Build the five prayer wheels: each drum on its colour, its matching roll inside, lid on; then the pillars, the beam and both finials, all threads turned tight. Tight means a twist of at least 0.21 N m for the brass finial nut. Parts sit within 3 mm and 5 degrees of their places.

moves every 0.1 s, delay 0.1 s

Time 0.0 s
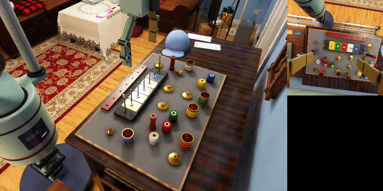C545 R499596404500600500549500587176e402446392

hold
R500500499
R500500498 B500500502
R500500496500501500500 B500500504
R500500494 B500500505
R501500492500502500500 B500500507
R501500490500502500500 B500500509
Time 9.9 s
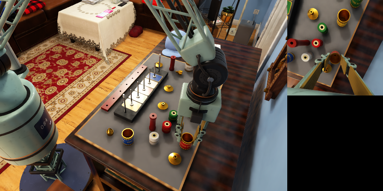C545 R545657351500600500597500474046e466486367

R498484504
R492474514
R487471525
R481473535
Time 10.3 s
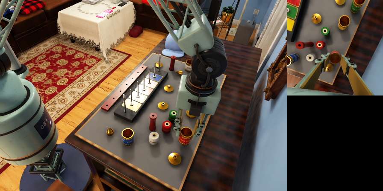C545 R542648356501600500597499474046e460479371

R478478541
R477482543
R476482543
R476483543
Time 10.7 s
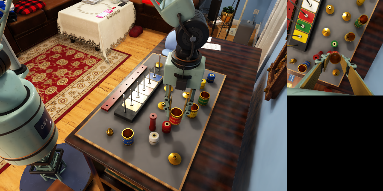C545 R532639374501600498597498474046e449469382

R476483544
R476483544
R476482543
R476483543
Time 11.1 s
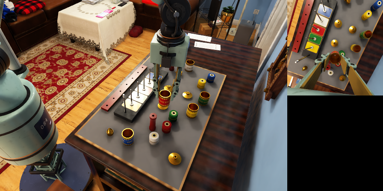C545 R522631393501600498597498474046e438462392

R476483544
R477483544
R476483543
R477484542
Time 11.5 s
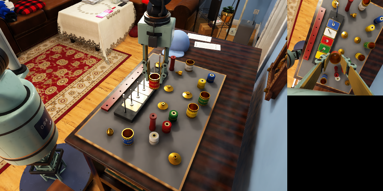C545 R511624411501600498597498474046e427456400

R478486541
R482493534
R487500525
R493507513
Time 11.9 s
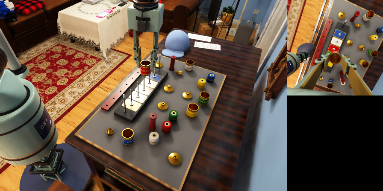C545 R503621426501600498597499475046e420453406

R498509505
R500507500
hold
R500500500
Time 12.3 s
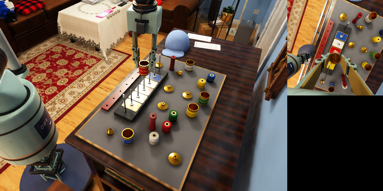C545 R502623427500600500597500474046e422454407

hold
hold
hold
R500503500
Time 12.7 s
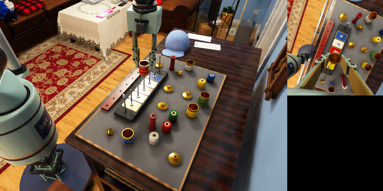C545 R502623427500600500597500474046e422454407

R500506499
R500509499
R500510500
R500516501
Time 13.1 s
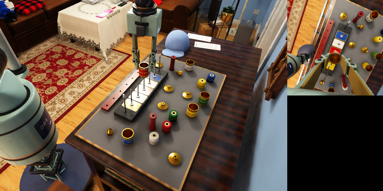C545 R502627427500600500597500474046e425456407

R500522500
R501527500
R500529500
R500529500
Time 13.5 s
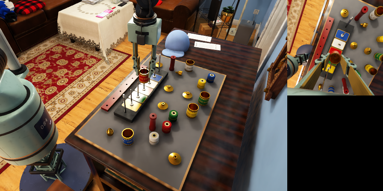C545 R502638427499600500597501474046e433460410

R500526500
R500521500
R499516500
R500510500
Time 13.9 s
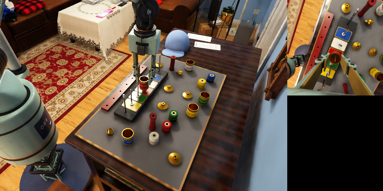C545 R502648427500600500597500474046e440465411

R500506500500500500514
hold
hold
hold
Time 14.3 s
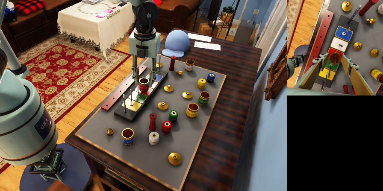C545 R502649427500600500597500474061e441465412

hold
hold
R500492500
R500481499
R503465497
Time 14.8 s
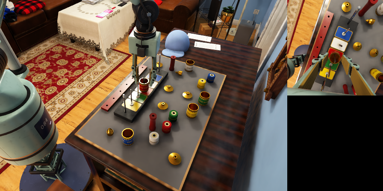C545 R502646427500600500597500474061e438464411

R509455494
R521458487500500500500
R533470479
R543488472
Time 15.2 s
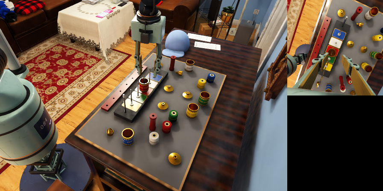C545 R511629422501600500597500475061e431459405

R546501469
R547512469
R547516470
R546518470
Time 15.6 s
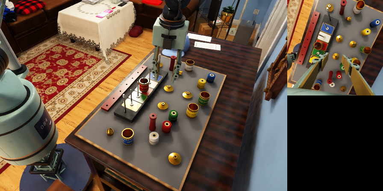C545 R533632408498600501597502475061e445467399

R547518469
R547519469
R545519470
R538522474
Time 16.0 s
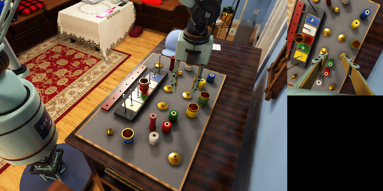C545 R552640395498600501597502475061e461479393

R531523479
R518521488
R507516495
R500508500
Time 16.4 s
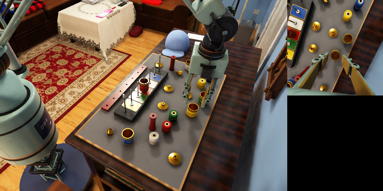C545 R558647391498600501597502474061e469487390

R500503500
hold
hold
R500506500
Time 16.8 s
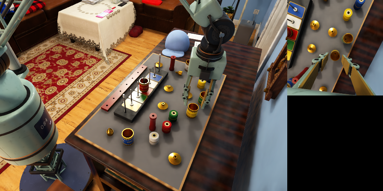C545 R558648391500600500597500474061e469486390

R500513500
R500518500
R500518500
R500514500
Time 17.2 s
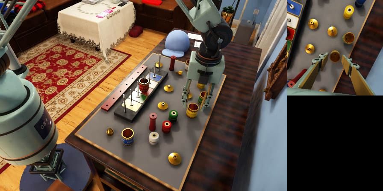C545 R558655391500600500597500474061e472490390

R500509500
hold
hold
R500500500
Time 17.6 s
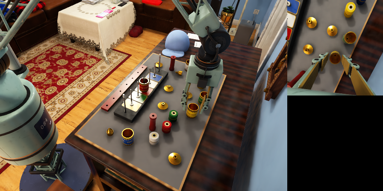C545 R558657391500600500597500474061e473491390

R500500500500500500481
hold
hold
hold
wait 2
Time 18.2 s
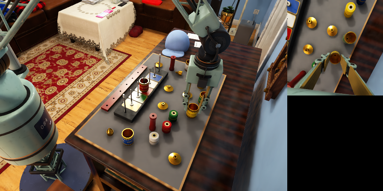C545 R558657391500600500597500474046e473491390

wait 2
R499492500
R495482501
R482471503
R468467505
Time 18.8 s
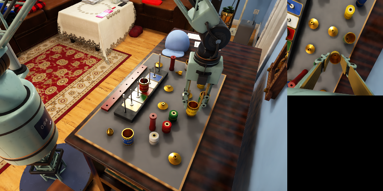C545 R555650392501600500597499474046e468485391

R457468506
R451474507
R449478507
R448478507
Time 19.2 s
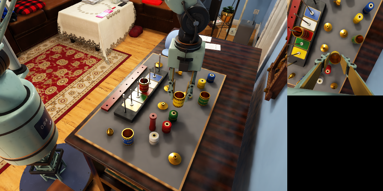C545 R532637395503600500597497474046e450470392

R448477508
R449477508
R449477508
R449478507
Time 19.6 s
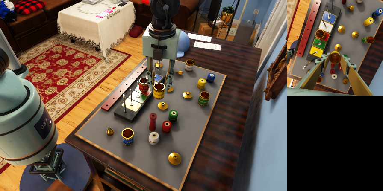C545 R510627398503600500597497474046e430458394

R449479507
R451480507
R459487506
R469496505
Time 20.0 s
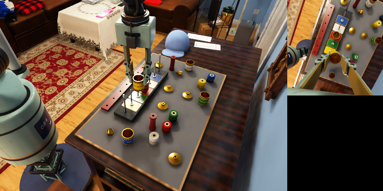C545 R492621400503600500597497474046e411449394

R483505503
R494509501
R500508500
hold
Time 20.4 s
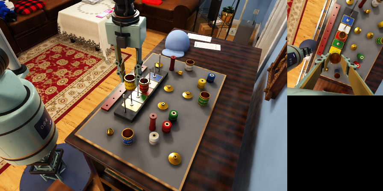C545 R488624401500600500597500474046e411449394

hold
hold
R500503500
R500506499
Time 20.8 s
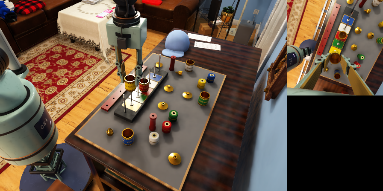C545 R488624401500600500597500474046e412449394

R500509499
R500510500
R500516500
R500522500
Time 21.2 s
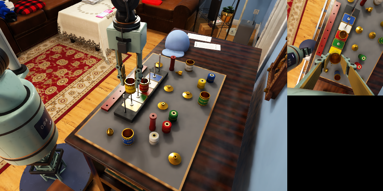C545 R488629401500600500597500474046e416451395

R501527500
R500529500
R500529500
R500525500
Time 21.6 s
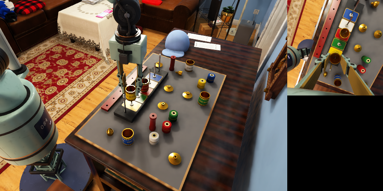C545 R488643401500600500597500474046e427456396

R500520500
R499516500
R499510500
R500506500500500500514
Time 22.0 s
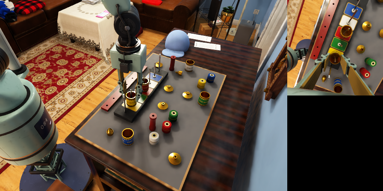C545 R488649401500600500597500474046e434459396

hold
hold
hold
hold
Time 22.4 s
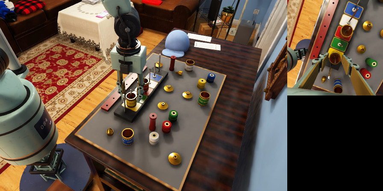C545 R488650401500600500597500474061e434460396

hold
hold
hold
R500492500
R500481500
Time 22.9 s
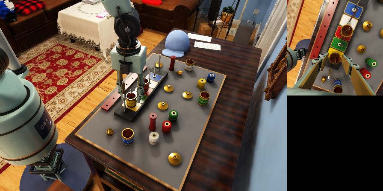C545 R488647401500600500597500474061e433459396

R500465498
R499455494
R498454483
R499462471
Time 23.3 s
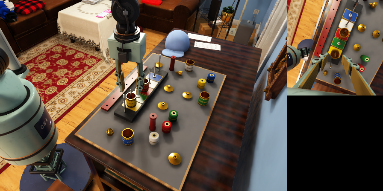C545 R487631397501600500597499475061e418451393

R499481458
R498499450
R499514447
R498521448
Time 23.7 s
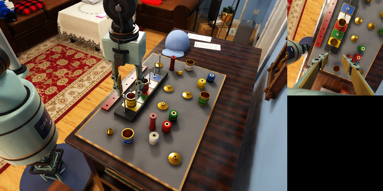C545 R487630375500600502597500475061e415450383

R498526449
R498528452
R498531463
R498532476
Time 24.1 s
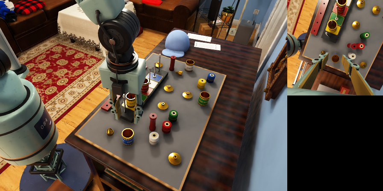C545 R487640358500600502597501474061e425456372

R499527488
R499518496
R499508500
hold
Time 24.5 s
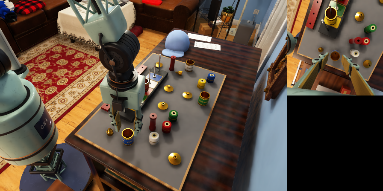C545 R486648355500600500597500474061e432460369

R500500499
hold
R500501500
R500507500
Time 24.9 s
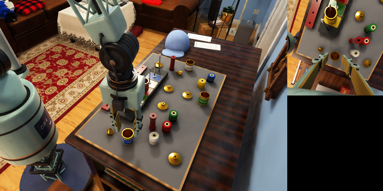C545 R486648355500600500597500474061e432460369

R500513500
R501518500
R500517500
R500514500
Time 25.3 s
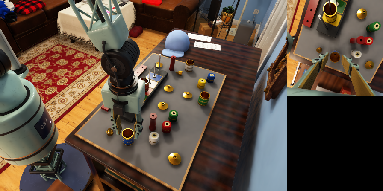C545 R486656355499600500597500474061e438464368

R500508500
R499503500
hold
hold
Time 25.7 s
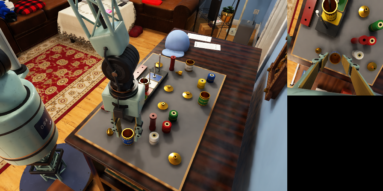C545 R486657355500600500597500474061e440465367

R500500500500500500481
hold
hold
hold
hold
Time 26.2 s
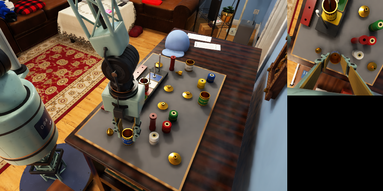C545 R486657355500600500597500474047e440465367

hold
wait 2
R500491501
R501481502
R502466507
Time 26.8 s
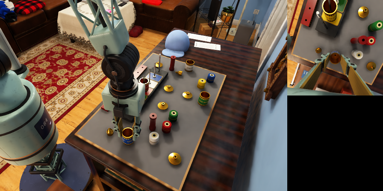C545 R486653356500600500597500474047e437463368

R505457514
R508456526
R512463536
R514472544
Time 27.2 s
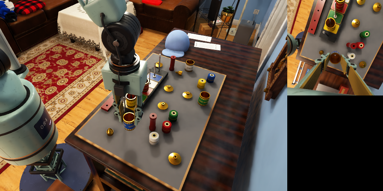C545 R490634368500600498597500474047e423454378

R515479548
R517486551
R517490553
R517492553
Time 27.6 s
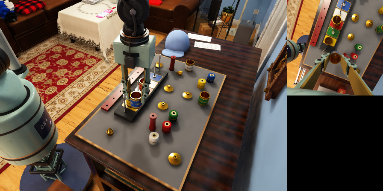C545 R496628387499600498597500474047e421453389

R517492553
R517493553
R517493553
R518492554
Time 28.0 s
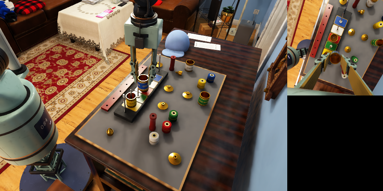C545 R503625410499600498597500474047e424454400

R517492554
R517493553
R517493553
R517493553
